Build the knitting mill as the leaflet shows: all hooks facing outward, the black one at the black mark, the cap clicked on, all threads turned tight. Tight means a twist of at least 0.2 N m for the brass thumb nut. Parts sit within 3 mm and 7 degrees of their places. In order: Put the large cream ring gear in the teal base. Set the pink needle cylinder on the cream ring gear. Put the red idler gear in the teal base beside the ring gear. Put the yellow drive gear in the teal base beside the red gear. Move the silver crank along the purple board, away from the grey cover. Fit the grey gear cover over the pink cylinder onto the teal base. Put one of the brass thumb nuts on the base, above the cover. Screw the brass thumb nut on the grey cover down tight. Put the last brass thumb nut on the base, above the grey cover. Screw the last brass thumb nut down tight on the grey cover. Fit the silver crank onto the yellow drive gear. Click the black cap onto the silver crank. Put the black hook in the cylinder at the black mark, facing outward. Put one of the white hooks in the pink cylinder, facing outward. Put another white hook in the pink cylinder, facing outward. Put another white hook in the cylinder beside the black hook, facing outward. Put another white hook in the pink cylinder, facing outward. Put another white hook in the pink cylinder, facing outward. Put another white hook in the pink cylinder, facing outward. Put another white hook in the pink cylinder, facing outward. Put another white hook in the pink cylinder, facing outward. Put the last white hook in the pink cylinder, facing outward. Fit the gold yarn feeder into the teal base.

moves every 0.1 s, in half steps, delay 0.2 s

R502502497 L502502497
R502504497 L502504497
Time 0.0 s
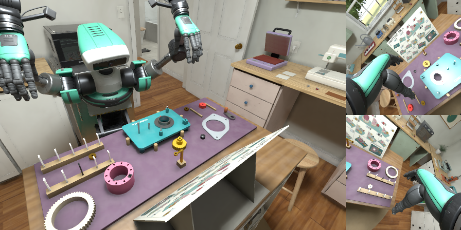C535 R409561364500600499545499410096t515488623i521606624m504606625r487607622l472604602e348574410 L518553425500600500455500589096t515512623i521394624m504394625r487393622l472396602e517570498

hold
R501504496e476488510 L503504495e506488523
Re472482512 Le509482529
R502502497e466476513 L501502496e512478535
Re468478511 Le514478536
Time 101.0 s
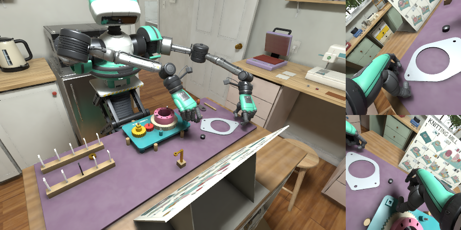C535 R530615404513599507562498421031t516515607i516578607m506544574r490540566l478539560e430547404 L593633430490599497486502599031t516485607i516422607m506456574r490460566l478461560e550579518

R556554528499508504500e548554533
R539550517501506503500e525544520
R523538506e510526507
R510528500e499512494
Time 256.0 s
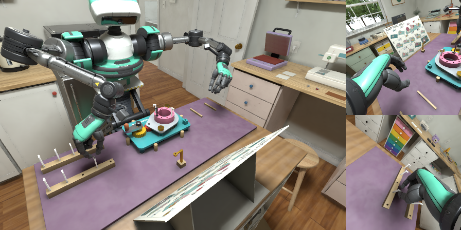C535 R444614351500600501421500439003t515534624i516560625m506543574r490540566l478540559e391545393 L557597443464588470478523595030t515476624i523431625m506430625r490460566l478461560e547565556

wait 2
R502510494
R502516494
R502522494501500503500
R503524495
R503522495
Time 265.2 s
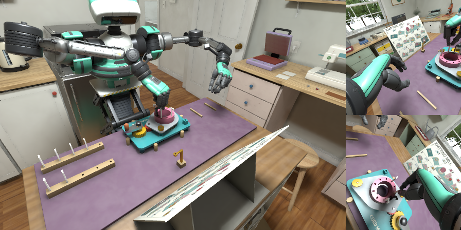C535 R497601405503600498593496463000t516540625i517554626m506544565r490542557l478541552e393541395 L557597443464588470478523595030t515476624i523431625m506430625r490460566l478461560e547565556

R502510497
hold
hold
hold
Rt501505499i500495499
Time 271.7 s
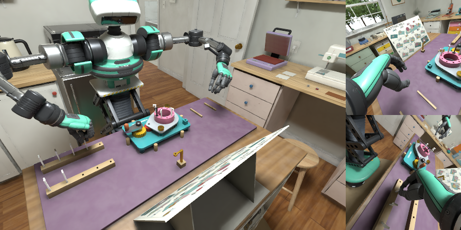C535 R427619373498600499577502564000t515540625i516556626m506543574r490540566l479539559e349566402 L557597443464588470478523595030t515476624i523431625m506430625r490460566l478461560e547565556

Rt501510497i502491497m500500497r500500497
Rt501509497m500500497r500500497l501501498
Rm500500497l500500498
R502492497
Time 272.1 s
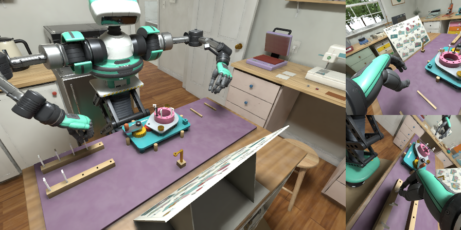C535 R427619373498600499577502564000t515540625i516554626m507543571r490540563l479539557e349566402 L557597443464588470478523595030t515476624i523431625m506430625r490460566l478461560e547565556

R502480497m500500497r500500497l500500498
R508462498500498500500
R515452506
R539450522502496501500m500501498r500501498l500501499
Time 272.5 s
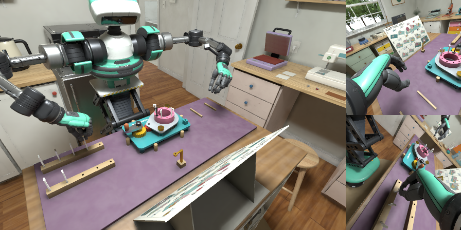C535 R427616373498600499577502564000t515540624i517554626m507543567r490540560l479540554e349565402 L557597443464588470478523595030t515476624i523431625m506430625r490460566l478461560e547565556

R562458540503496499500
R579462554503494499500
R586462559503494499500r500502499l500501499e518476495
R587460560503492499500e526468491
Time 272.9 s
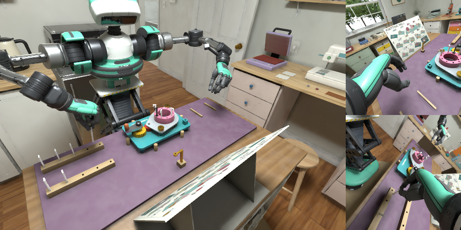C535 R435606379498600500575502566000t515540624i517554626m507544565r490541558l478541553e352563400 L557597443464588470478523595030t515476624i523431625m506430625r490460566l478461560e547565556

R587460560504492498500
R586462559506494499500
R586462559503494499500
R586462559503494499500e546464493
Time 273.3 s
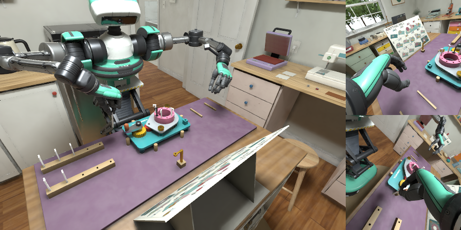C535 R453598391499600501572500570000t515540624i517554626m507544565r490543557l478542552e362557396 L557597443464588470478523595030t515476624i523431625m506430625r490460566l478461560e547565556

R587462560504494498500e548460497
R589460558504494498500
R587464560503494499500t502509497
R589468558503492499500e560466505
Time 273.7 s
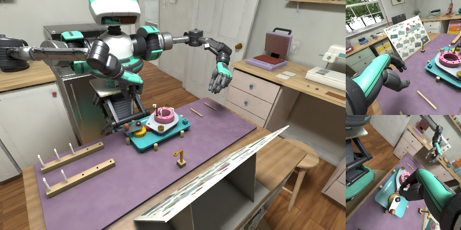C535 R470590404498600503569499573000t515540624i517554626m507544565r490543557l478542552e376550393 L557597443464588470478523595030t515476624i523431625m506430625r490460566l478461560e547565556

R584482558503492499500e558468508
R569512545
R547544530501498498500
R527556514
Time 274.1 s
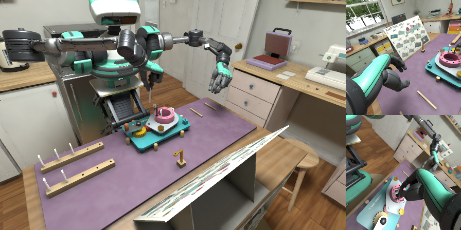C535 R487584416498600504565498576000t515540624i517554626m507544565r490543557l478542552e393545393 L557597443464588470478523595030t515476624i523431625m506430625r490460566l478461560e547565556

R514548505
R507534500
R504524498
R502514497
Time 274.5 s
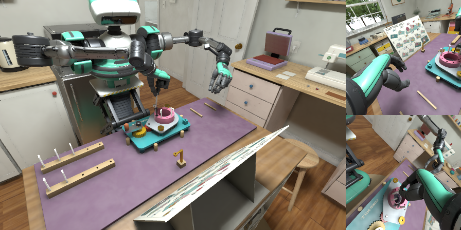C535 R491594420498600505565498576000t515540624i517554626m507544565r490543557l478542552e399548392 L557597443464588470478523595030t515476624i523431625m506430625r490460566l478461560e547565556

Re479486503
R503504495t503508497
hold
hold
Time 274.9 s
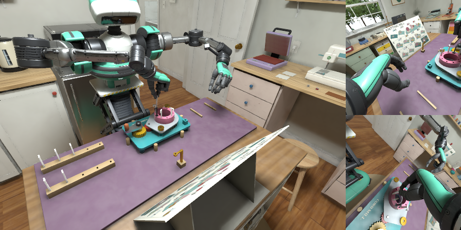C535 R491596420499600505565497576000t515540624i517554626m507544565r490543557l478542552e399549392 L557597443464588470478523595030t515476624i523431625m506430625r490460566l478461560e547565556

R504502498
hold
hold
hold
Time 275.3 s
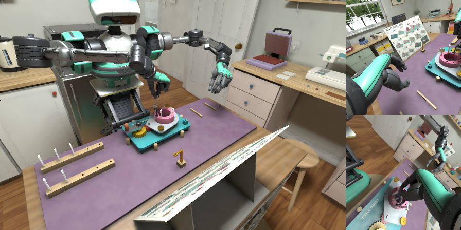C535 R492596420499600505565497576000t516540624i517554626m507544565r490543557l478542552e399549392 L557597443464588470478523595030t515476624i523431625m506430625r490460566l478461560e547565556

R504502498
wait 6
R503502495502498497500
R503502495503496495500
R503502495505496493500
R502502497505496493500
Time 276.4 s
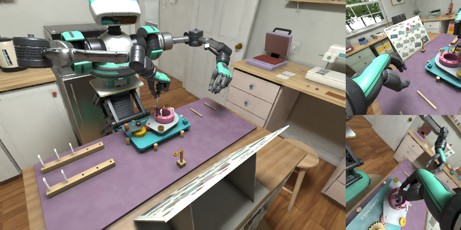C535 R492596420500600505564496577000t516540624i517554626m507544565r490543557l478542552e399549392 L557597443464588470478523595030t515476624i523431625m506430625r490460566l478461560e547565556

R502502497505496493500
R502504497505498493500
R503504495503498495500
R502506497
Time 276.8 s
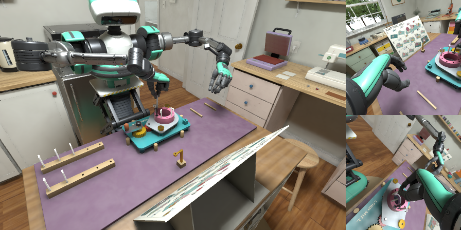C535 R492596420505600508561491578000t516540624i517554626m507544565r490543557l478542552e397552391 L557597443464588470478523595030t515476624i523431625m506430625r490460566l478461560e547565556

R504506498
R504508498
R505512496
R503514495
